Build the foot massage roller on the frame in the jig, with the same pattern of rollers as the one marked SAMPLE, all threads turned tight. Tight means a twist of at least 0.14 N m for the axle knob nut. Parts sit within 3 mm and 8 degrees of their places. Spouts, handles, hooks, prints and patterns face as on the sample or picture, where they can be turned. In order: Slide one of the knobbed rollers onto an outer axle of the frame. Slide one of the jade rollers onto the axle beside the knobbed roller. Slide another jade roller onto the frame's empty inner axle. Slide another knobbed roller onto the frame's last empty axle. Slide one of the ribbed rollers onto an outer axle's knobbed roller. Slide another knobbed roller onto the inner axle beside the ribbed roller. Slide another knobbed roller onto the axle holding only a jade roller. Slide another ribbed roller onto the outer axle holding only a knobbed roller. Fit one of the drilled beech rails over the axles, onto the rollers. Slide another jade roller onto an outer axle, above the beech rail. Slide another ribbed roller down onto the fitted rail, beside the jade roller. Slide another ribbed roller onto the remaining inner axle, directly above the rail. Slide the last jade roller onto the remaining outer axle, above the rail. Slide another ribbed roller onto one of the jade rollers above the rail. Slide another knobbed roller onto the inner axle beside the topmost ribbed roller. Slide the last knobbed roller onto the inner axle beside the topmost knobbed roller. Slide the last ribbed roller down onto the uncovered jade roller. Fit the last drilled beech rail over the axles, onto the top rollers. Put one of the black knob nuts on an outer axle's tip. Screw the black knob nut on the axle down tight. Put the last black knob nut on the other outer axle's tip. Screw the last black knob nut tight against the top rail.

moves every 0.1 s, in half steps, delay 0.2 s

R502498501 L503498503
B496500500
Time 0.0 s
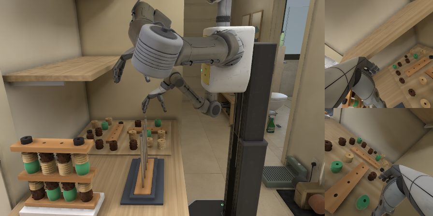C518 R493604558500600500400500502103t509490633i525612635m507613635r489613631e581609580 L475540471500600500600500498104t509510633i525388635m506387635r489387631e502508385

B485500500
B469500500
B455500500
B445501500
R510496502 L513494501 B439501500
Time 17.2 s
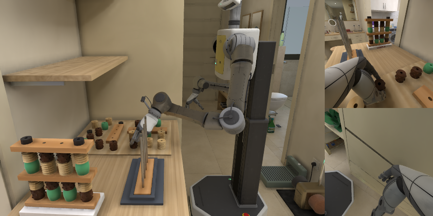C518 R568639652538593500407538500103t509490633i525612635m507613635r489613631e656593670 L470613486447584511516497599019t514474634i516425635m507453574r489456566e580588474

L529404465t502475493m500500497r500499497e503466460
L540412450500502500500t502475493m500500497r500499497e521466455
L547418440t502475493m500499498e532464451
L551422438t502475493m500499498r500499499e538462451
L551422438t502475493m500499499r500499499e539460454
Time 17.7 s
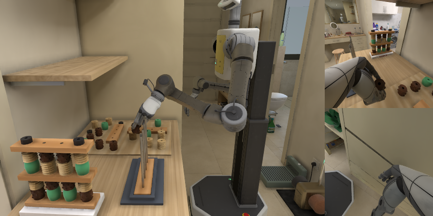C518 R568639652538593500407538500103t509490633i525612635m507613635r489613631e656593670 L476590478447584512516497599019t515474634i516425635m507453569r489455561e583579464

L550424439t501475493m500499499e540458457
L551424438t501475493
L552426434498502499500t501475493
L551432431t501475493
L545448437t501475493
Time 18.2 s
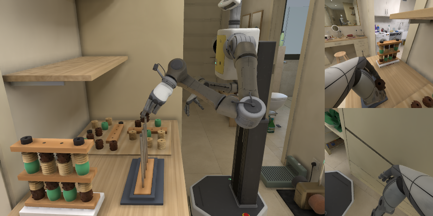C518 R568639652538593500407538500103t509490633i525612635m507613635r489613631e656593670 L488571462447584512517497599019t515474634i516425635m507451568r489454560e594569453

L534466450t501475493
L521484468t501475493
Lt501475493
L503498499t501475493
Lt501475493
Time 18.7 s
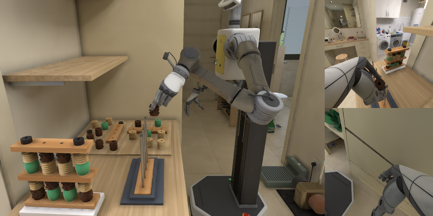C518 R568639652538593500407538500103t509490633i525612635m507613635r489613631e656593670 L497562448447584512518497598020t515474634i516425635m507451568r489454560e602565450

Lt501475493
Lt501475493
Lt501475493
Lt501475493
Lt501475493
L492496503t501475493e494494495
L472498503t501475493e474490495
L460498501t501475493
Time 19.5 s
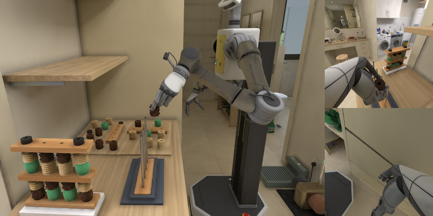C518 R568639652538593500407538500103t509490633i525612635m507613635r489613631e656593670 L497562448447584512517497598020t515474634i516425635m507451568r489454560e601565450

L458498500t501475493
L469498501t501475493
Lt501475493
Lt501475493
Lt500475493
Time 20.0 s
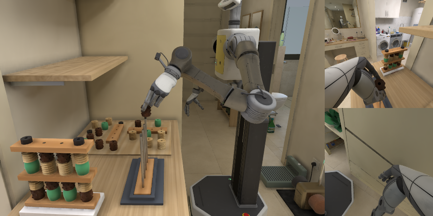C518 R567639652538593500407538500103t509490633i525612635m507613635r489613631e656593670 L487562448447584512517497598020t515474634i516425635m507451568r489454560e594563449

Lt500475493
L501500503t500475493
L501504503t500475493
L503508503t500475493
L504510502t500475493
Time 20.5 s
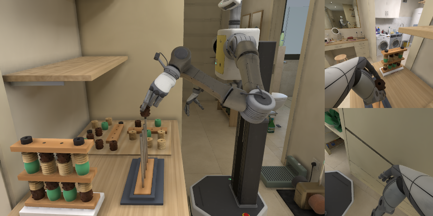C518 R568639652538593500407538500103t509490633i525612635m507613635r489613631e656593670 L488562448447584512517497598020t515474634i516425635m507451568r489454560e594564449

L504508502t500475493
Lt500475493
Lt500475493
Lt500475493
Lt500475493
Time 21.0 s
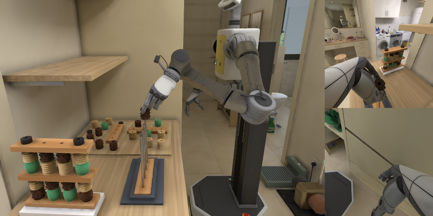C518 R568639652538593500407538500103t509490633i525612635m507613635r489613631e656593670 L488565448447584512517497598020t515474634i516425635m507451568r489454560e595565450

L503510503t500475493
L503536503t500475493
L502566501t500475493e526526516
L502588501t500475493e532534521
L504598502t500475493e534538527
L504604502t500475492e531542532
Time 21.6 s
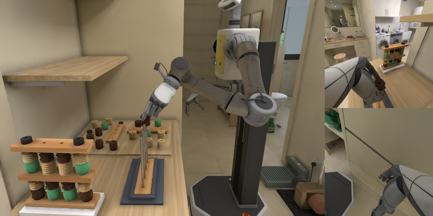C518 R568639652538593500407538500103t509490633i525612635m507613635r489613631e656593670 L488577448447584512518497598020t514474634i516426635m507451568r489454560e599569453

L501602503t500475492e527540532
L501604503t500475493e524538533
L503594503t500475493e521534532
L504578502t500475493e516528527
L504560502t500475493e510522520
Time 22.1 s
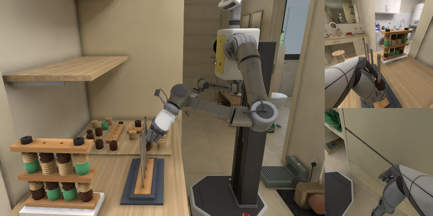C518 R568639652538593500407538500103t509490633i525612635m507613635r489613631e656593670 L487603448447584512518497598020t515474634i516425635m507451568r489454560e605579461

L502540501t499475493
L503524503t499475493
Lt499475493
Lt499475493
Lt499475493
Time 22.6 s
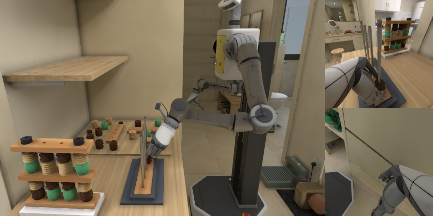C518 R568639652538593500407538500103t509490633i525612635m507613635r489613631e656593670 L488614448447584512517497598020t515474634i516425635m507451568r489454560e607583465

Lt499475493
L502498501t499486497i502514497
L504498502t500499500i500501500
Lt500501500i500499500
L504498502
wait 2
L526492496t500501500i500499500
L550488497
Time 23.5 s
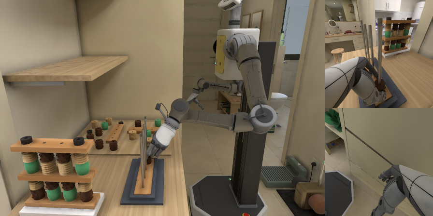C518 R568639652538593500407538500103t509490633i525612635m507613635r489613631e656593670 L488614448447584512517497598023t514477634i516423635m507451568r489454560e607583465

L557482524502506501500e557488495
L545478560502510501500m500501505r500502504e544494500
L520480591500514500500m500502508r500503507e518504508
L498484605498516499500m500502508r500503507e491516516
L485484610500516500500m500500506r500501506e475520517
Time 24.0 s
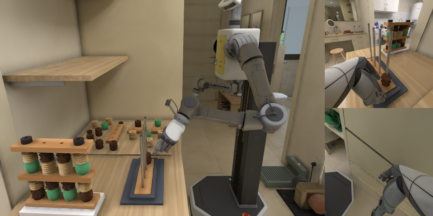C518 R568639652538593500407538500103t509490633i525612635m507613635r489613631e656593670 L498610458447584515523497597023t514477634i516422636m507453573r489456564e617582465

L483484609500516500500m500499504r500500504e469522519
L485484610502516501500m500500502r500499503e464522521
L487484611502518501500m500500502e462522524
L487484609500518500500r500500501e457524526
L486484608501516498500e454524529
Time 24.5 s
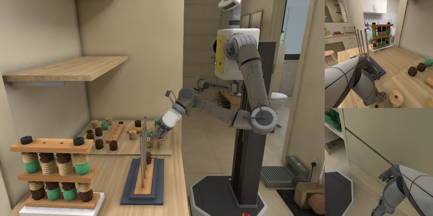C518 R568639652538593500407538500103t509490633i525612635m507613635r489613631e656593670 L495607486450584522536497593023t514477634i517422636m507453579r489456571e610588470

L485490605501516498500e452524533
L483498598502514501500e458522534
L486514568502510501500
L490526537
L496520514500504500500
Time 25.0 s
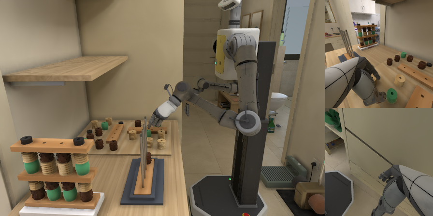C518 R567639652538593500407538500103t509490633i525612635m507613635r489613631e656593670 L490606510453584528547497588023t514477634i517422636m507453580r489457571e599594479

L500508504500502500500
L503500499
hold
hold
hold
hold
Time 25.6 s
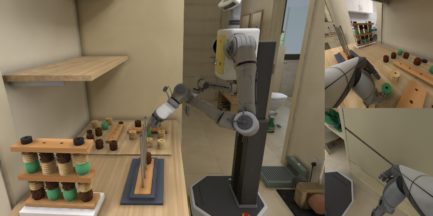C518 R568639652538593500407538500103t509490633i525612635m507613635r489613631e656593670 L490609512454584529549497587023t514477634i517422636m507453580r489457571e599594480

hold
L501498498
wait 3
L496510505t500503500i500496500
L488524508
L484532510
L483532512
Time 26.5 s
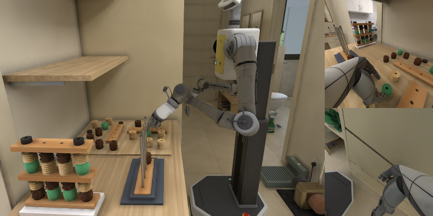C518 R568639652538593500407538500103t509490633i525612635m507613635r489613631e656593670 L489610512454584529549497587026t514479634i517420636m507453580r489457571e598595481

L484530510t500501500
L487524509e493504506
L494512504
L499502502
hold
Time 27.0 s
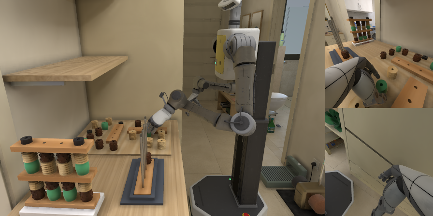C518 R568639652538593500407538500103t509490633i525612635m507613635r489613631e656593670 L484618515454584529549497587029t513480634i516418636m507453580r489457571e596596483

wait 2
Lt500499500i500502500
Lt501495500i500505500
Lt501492500i499509500
Lt502490500i500510500
Lt500502500i501511500
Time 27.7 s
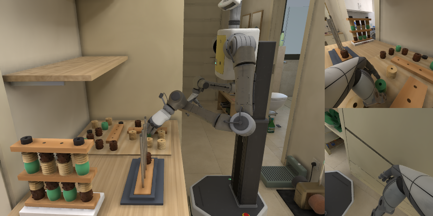C518 R568639652538593500407538500103t509490633i525612635m507613635r489613631e656593670 L484618515454584529549497587022t514477634i516423636m507453580r489457571e596596484

Lt500496499i501506498
Lt501485496i502514495m500500497r500500497
Lt503473493i503520493
L502494501t502473492i503522492m500500496r500500497
L502472501t502473492i503524492m500500497r500500497
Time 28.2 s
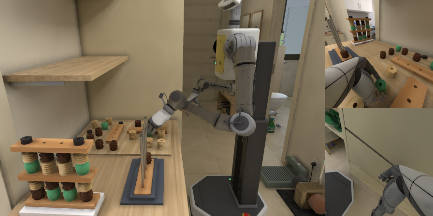C518 R568639652538593500407538500103t509490633i525612635m507613635r489613631e656593670 L484618515454584529549497587019t514475634i517427635m507453578r489457569e596596484

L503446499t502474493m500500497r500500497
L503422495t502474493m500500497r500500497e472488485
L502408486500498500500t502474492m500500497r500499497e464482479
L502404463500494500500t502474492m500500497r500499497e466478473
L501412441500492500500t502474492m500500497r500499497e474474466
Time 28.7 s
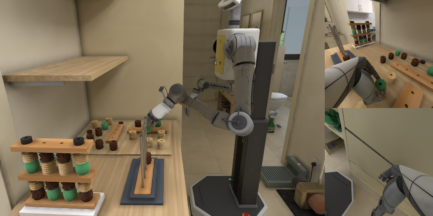C518 R568639652538593500407538500103t509490633i525612635m507613635r489613631e656593670 L484604513453584528548497588018t514475634i516427635m507453573r489456564e591594481

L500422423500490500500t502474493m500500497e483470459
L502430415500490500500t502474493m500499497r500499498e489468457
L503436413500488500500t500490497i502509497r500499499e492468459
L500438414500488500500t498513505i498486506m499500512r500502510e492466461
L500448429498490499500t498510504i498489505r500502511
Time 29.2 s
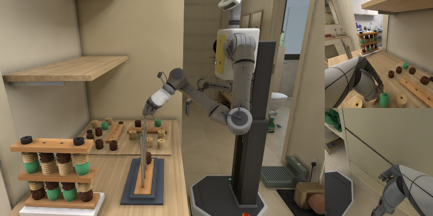C518 R568639652538593500407538500103t509490633i525612635m507613635r489613631e656593670 L484585494451584525541496591000t518456630i519445630m507452568r489454561e587587471

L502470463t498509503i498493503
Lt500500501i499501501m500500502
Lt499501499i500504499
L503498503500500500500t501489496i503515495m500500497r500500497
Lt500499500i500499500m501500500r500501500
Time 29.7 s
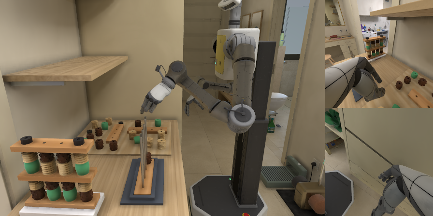C518 R568639652538593500407538500103t509490633i525612635m507613635r489613631e656593670 L484578484451584522537497593005t516466634i517437635m507453580r489456571e586583467

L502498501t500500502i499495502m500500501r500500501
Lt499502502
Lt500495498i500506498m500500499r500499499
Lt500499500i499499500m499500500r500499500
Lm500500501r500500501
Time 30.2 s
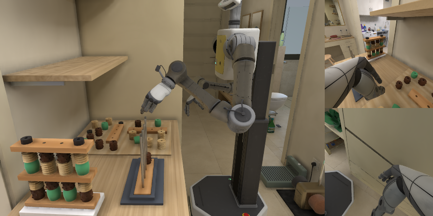C518 R568639652538593500407538500103t509490633i525612635m507613635r489613631e656593670 L484578484451584523537496593000t517462634i517439635m507453580r489456571e586583467

L503498503497504501500t499505501i499492501m500500501r500501501
L499504506490516498500t499507500i499492500
L498510510482530496500t498510500i499490500
L494514513474544495500t498511500i499489500
L493518515468554494500t498511500i500489500
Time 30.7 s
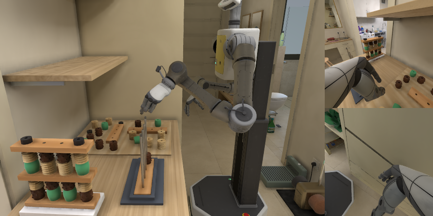C518 R568639652538593500407538500103t509490633i525612635m507613635r489613631e656593670 L483580485455586522547502588011t515469634i516430635m507453581r489457572e588581464

L492520516465560495500t498510500i500490500e523446449
L493520519465560495500e519442449
L495518520466558493500
L493520519466558493500
L493520519466560493500
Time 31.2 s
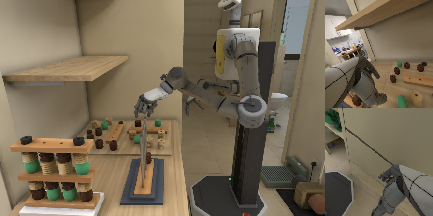C518 R568639652538593500407538500103t509490633i525612635m507613635r489613631e656593670 L482586489469594513583520552031t513482634i516417635m507453581r489457572e592568453

L493520519466560493500
L495518520468558494500
L494520522468558494500
L494520522466560493500
L495520520466560493500
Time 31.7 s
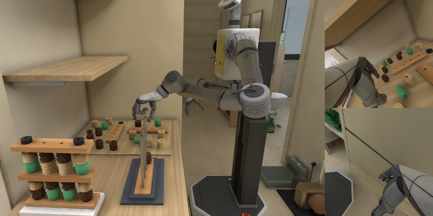C518 R568639652538593500407538500103t509490633i525612635m507613635r489613631e656593670 L480592493479598497598521497031t513482634i516417635m507453581r489457572e589554445

L497520521466560493500
L497520521466558493500
L497520521466558493500
L497522521466558493500
L497522521466558493500
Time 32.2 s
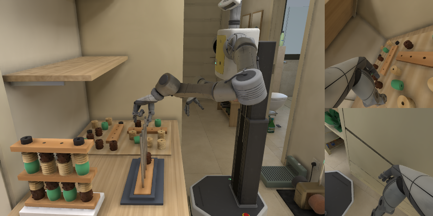C518 R568639652538593500407538500103t509490633i525612635m507613635r489613631e656593670 L478598497478595477583506444031t513482634i516417635m507453581r489457572e579540441

L495522520466558493500
L496524518467558491500
L499528517470552493500
L500532513478538494500
L502530510486524496500
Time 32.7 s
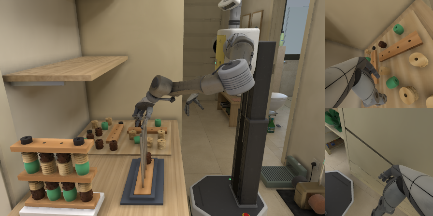C518 R568639652538593500407538500103t509490633i525612635m507613635r489613631e656593670 L476604500468587463545479413031t513482634i516417635m507453581r489457572e567533443

L502516505494512499500
hold
hold
hold
hold
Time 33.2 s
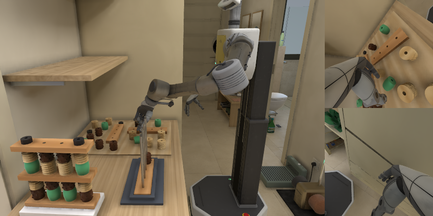C518 R568639652538593500407538500103t509490633i525612635m507613635r489613631e656593670 L476609501465585461535473410031t513482634i516417635m507453581r489457572e565534444

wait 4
L503514503
L503532503
L503544503500502500500
L502544501
L502538501
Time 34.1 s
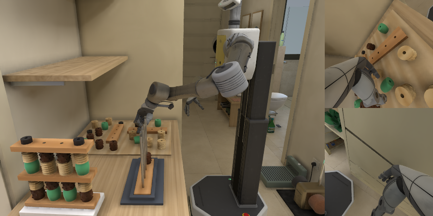C518 R568639652538593500407538500103t509490633i525612635m507613635r489613631e656593670 L476614502465585461535474410031t513482634i516417635m507453581r489457572e565538445

L502530501
L503518503
hold
hold
L502496501
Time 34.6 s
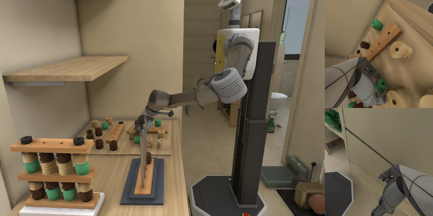C518 R568639652538593500407538500103t509490633i525612635m507613635r489613631e656593670 L476621502464585462534474410031t513482634i516417635m507453581r489457572e565543447

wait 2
Lt501495500i500503500
Lt501492500i500506500
Lt502490500i500509500
Lt502489500i500511500
Lt500502500
Lt500492498i501508498m500500499r500499498
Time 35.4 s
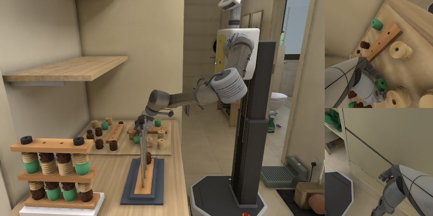C518 R568639652538593500407538500103t509490633i525612635m507613635r489613631e656593670 L476621501464585462534474410021t514475635i516423636m507453580r489457572e565542447

Lt502481495i503516495m500500496r500500497
Lt503471492i504521493r500500497
Lt503473492m500500496r500500497
Lt502472492i502524493m500500497r500500497
L502484501t503473492m500500497r500500497
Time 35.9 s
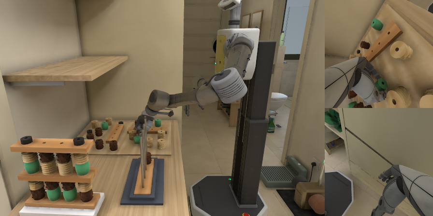C518 R568639652538593500407538500103t509490633i525612635m507613635r489613631e656593670 L476621502464585462534474410019t514475634i518425635m507453576r489457568e565542447

L502458501503496499500t502473492m500500497r500500497
L498442499514486498500t503474492i504525492m500500497r500499497
L495446496533470495500t502474492m500500497r500499497
L491460491546458495500t502475493m500500497r500499497
L490472489553452496500t502475493m500499497r500499498
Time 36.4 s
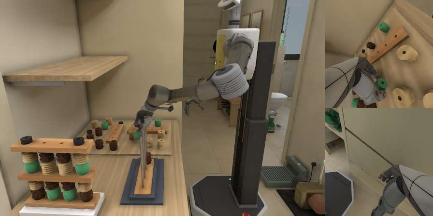C518 R568639652538593500407538500103t509490633i525612635m507613635r489613631e656593670 L476612501470590468543483411018t515473634i517424636m507453571r489456563e567537444

L490482489553452496500t502475493
L491488487551452495500t503474492m500499499r500498499
L492490488551452495500t503474492m500499499
L494494489553452496500t503474493
L494496489553452496500t503474493
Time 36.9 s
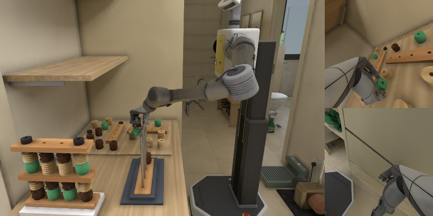C518 R568639652538593500407538500103t509490633i525612635m507613635r489613631e656593670 L473608499482598502577516438019t515474634i517425635m507451568r489453560e576540442

L495498487551452495500t503474493
L496498489551452495500t503474492
L496500489551452495500t503474492
L496502489551452495500t503474492
L495504491551452495500t503474492
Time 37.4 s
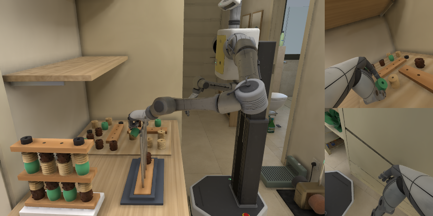C518 R568639652538593500407538500103t509490633i525612635m507613635r489613631e656593670 L471608497478589539595529487019t515474634i517425636m507451567r489453560e588557446

L497504492551452495500t503474492
L497506492551452495500t503474492
L499508493551452495500t503475492
L498512495551452495500t503475492
L499518497548452496500t503475492
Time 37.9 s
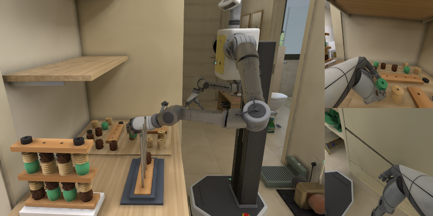C518 R568639652538593500407538500103t509490633i525612635m507613635r489613631e656593670 L469609495458564564589515543019t515473634i517425636m507451567r489453560e600582464

L497526501546454495500t503475493
L499532502537466497500t503475493
L498538504519482498500t503475493
L498532504t503475493
L499514502500498500500t503474492
